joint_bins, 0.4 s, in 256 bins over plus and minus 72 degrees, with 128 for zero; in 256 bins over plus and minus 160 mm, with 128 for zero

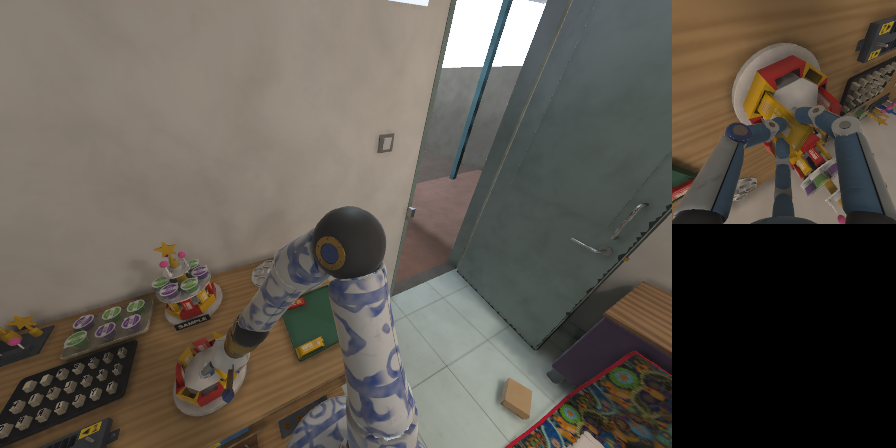R joints 19 22 47 136 40 -2 -64, 442 227 115, 34 41 -84, 61 58 53, 22, tips 0 -5 145, 22 10 146, -25 12 146. Torso joints 525. Base. Camera 34 107 771, 72 -42 -56, -50 -87 1

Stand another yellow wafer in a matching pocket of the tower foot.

140 138 137 134 122 118 126 12 128 128 128 128 128 128 128 128 128 128 128 128 128
